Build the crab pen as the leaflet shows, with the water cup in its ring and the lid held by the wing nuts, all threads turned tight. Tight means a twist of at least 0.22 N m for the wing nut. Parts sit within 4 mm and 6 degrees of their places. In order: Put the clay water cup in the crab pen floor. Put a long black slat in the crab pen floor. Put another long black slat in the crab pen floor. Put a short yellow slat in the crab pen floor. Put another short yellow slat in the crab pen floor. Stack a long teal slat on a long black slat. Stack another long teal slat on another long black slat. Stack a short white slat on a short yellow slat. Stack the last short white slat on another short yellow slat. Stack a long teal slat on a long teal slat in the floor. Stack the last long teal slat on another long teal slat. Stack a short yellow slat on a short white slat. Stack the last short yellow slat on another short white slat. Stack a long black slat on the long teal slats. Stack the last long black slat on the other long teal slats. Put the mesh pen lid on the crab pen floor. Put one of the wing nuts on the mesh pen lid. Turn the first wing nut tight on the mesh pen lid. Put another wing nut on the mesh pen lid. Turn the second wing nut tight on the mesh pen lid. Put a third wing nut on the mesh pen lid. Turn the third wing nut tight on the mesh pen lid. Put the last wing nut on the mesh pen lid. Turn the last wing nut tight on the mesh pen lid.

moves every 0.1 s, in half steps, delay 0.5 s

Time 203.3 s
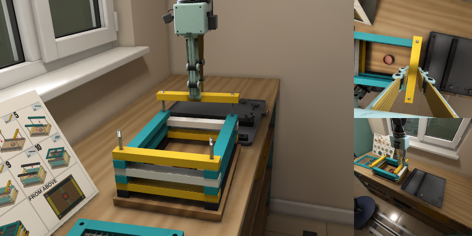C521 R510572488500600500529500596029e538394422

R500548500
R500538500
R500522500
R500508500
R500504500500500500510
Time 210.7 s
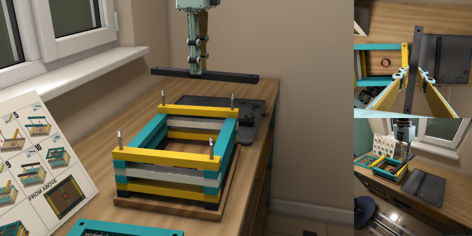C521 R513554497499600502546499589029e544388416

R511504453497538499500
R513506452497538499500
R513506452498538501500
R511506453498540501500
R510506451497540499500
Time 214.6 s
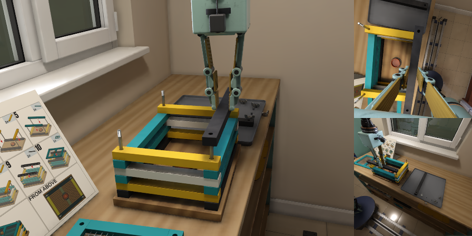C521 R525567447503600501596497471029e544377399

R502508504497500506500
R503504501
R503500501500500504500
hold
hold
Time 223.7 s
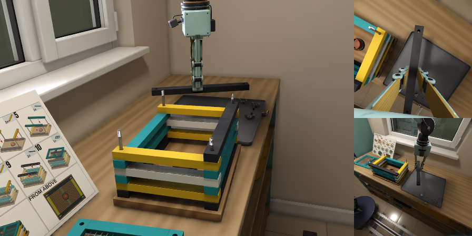C521 R512577529500600501492499600029e540415443

R455462420496462497500
R451480413497460499500
R450496406497460499500
R448506403496460500500
R447510404496462500500
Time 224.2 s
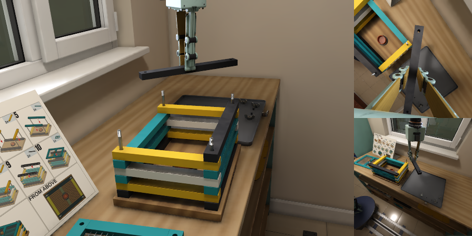C521 R504556514499600501457498590029e539398426

R448514403496462500500
R448516403496462502500
R448518403496462502500
R451520408496462502500
R458524425496468500500
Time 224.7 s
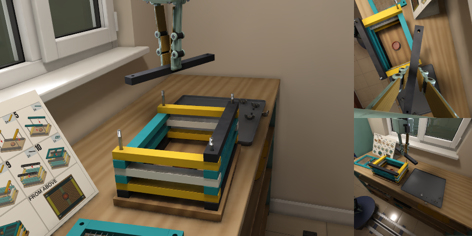C521 R491551490500600501428499569029e532388411

R469528442496476500500
R483532468496488502500
R493534488
R500524500
R501514502498500501500
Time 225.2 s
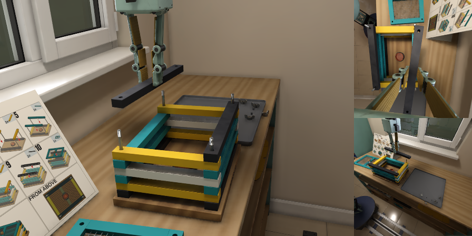C521 R478556465500600501408500540029e524384399

R500504500
R498502501
hold
R500500500
hold
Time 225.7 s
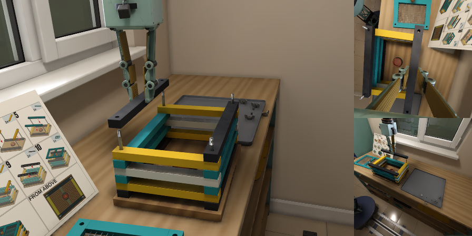C521 R474563457500600500404500529029e519386399

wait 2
R500502500
R499506503
R499510503502500499500
R499512503
R500510500
R502510499500500504500
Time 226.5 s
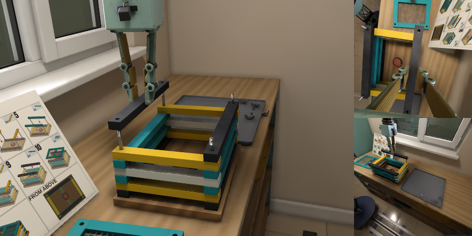C521 R473564457500600499404500529029e519387400

R503510501498500508500
R504512503
R501512502496500502500
R500510500498500501500
R502508499
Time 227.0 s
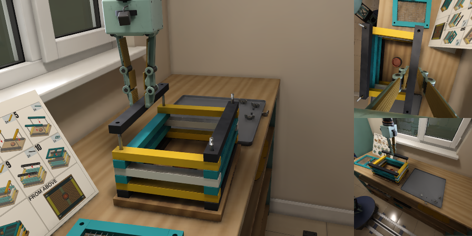C521 R473567457500600500404500529029e518388401

R502508499
R499508498502500499500
R497508499503500496500
R497506499503500494500
R496502500503500494500
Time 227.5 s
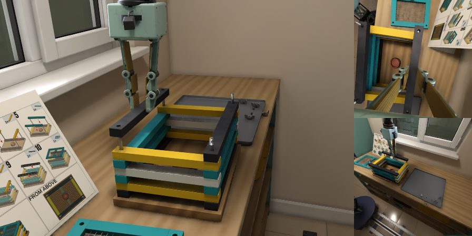C521 R474570458497600498404497529029e518389404

R497500499
hold
hold
R500508500
R500518500
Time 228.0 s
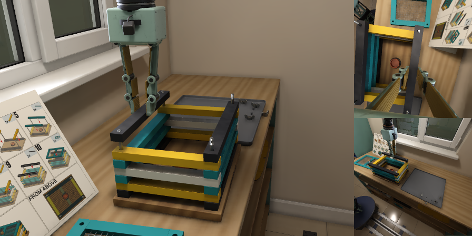C521 R474572457498600500404499529029e516391404

R500526500
R500526500
R500518500
R500510500
R500502500500500500500
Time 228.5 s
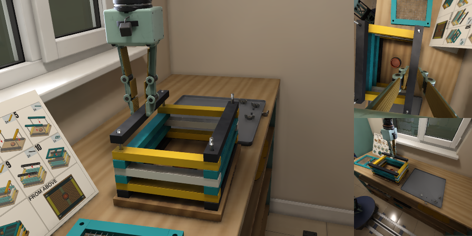C521 R473573457500600501404500529029e515392405

R500502500500500500510
R500502500500500500509
hold
hold
hold
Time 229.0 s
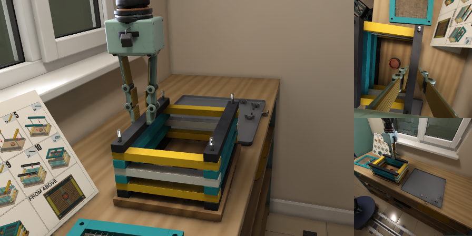C521 R473578457500600500404500529029e513394407

hold
hold
hold
R500484500
R500470496500502500508
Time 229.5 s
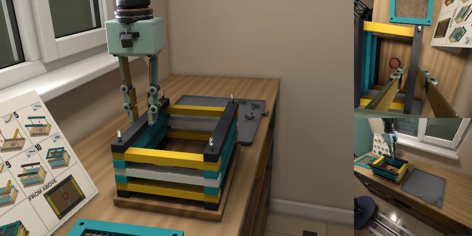C521 R473578457500600500404500529038e513394407

R498458479500510500500
R493456456500520500500
R489456433499528498500
R488458413499534498500
R485466408499538498500
R485474404497538499500
